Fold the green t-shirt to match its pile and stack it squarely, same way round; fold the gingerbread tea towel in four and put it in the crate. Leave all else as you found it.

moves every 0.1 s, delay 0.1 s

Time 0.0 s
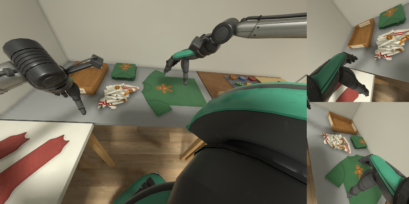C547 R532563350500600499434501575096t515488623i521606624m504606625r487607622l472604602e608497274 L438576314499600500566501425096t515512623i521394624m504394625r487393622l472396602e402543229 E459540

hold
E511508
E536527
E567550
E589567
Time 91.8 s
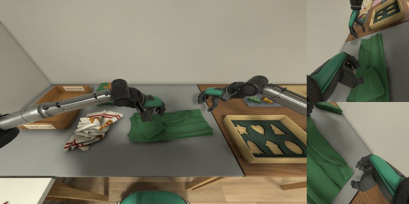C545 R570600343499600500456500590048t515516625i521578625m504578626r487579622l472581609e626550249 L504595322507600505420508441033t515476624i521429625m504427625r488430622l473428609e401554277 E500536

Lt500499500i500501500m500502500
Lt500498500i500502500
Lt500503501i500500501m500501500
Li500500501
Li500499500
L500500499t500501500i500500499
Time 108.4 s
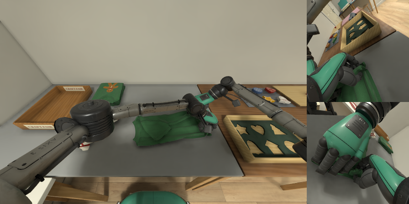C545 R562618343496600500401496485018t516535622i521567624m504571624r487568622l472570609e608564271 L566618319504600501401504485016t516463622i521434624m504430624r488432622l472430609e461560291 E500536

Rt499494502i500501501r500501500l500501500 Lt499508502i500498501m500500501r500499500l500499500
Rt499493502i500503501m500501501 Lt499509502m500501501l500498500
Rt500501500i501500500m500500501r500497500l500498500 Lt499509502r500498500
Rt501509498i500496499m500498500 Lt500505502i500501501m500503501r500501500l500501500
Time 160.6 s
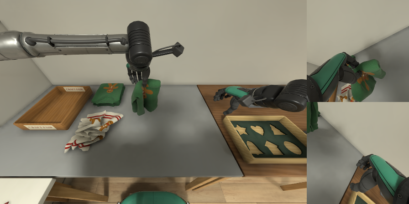C545 R579586330497598517482483597060t515509625i521584625m504585625r488585621l473583611e631529228 L489561342498600509520509402003t517458622i521439626m504441625r487445621l472443609e412516285 E500536

L493488504500507500500
L495492502500505500500t500481492i499516494
hold
L499498500
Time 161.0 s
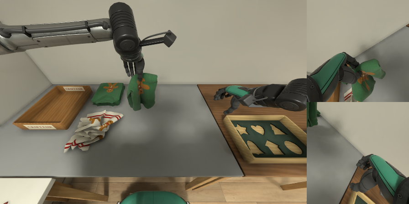C545 R579586330497598517482483597060t515509625i521584625m504585625r488585621l473583611e631529228 L486557343499600509510509401002t518458622i521439626m504441625r487446622l472444609e409516283 E500536

hold
hold
Ll500501500
hold
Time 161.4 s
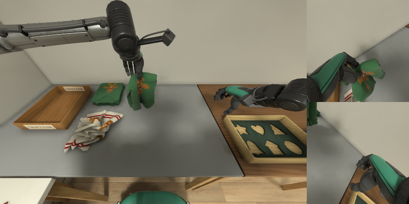C545 R579586330497598517482483597060t515509625i521584625m504585625r488585621l473583611e631529228 L486557343499600509510509401002t518458623i521439626m504441625r487446622l472445609e409516283 E500536

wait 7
L497498500
L492497500500501500500
L486495500500502500500
L480493501500502500500
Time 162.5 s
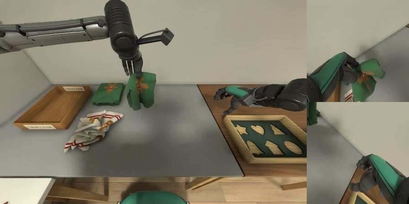C545 R579586330497598517482483597060t515509625i521584625m504585625r488585621l473583611e631529228 L484556343499600509509509401002t518458623i521439626m504441625r487446622l472445609e406516281 E500536

L475491501500502500500
L472491501500503500500
L470491501500503500500e477503481
L469492501500503499500e479502480
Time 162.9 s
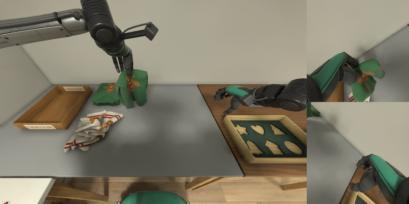C545 R579586330497598517482483597060t515509625i521584625m504585625r488585621l473583611e631529228 L473553343499600509506509401002t518458623i520439626m504441625r487446622l472445609e398518274 E500536

L470494501500503500500e479504480
L472496502500503500500e482506482
L473497502500503500500e483506482
L473499502499503500500
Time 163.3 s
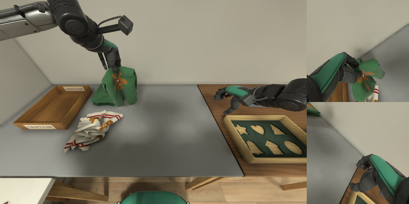C545 R579586330497598517482483597060t515509625i521584625m504585625r488585621l473583611e631529228 L461551344500600509501509400002t518458623i520439626m504441625r487446622l472445609e390519267 E500536

L472500502500503500500t500481491
L471501502500503500500
L471501501500503500500
L471501502500503500500
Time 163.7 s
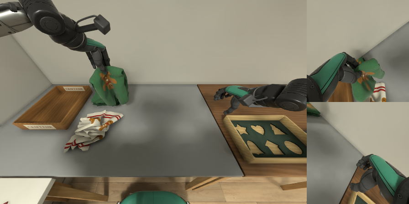C545 R579586330497598517482483597060t515509625i521584625m504585625r488585621l473583611e631529228 L449551344500600509497509400002t518457623i520439626m504441625r487446622l472445609e385523259 E500536

L470501503500503500500
L471501503
L473502502500502500500
L475502502500503500500
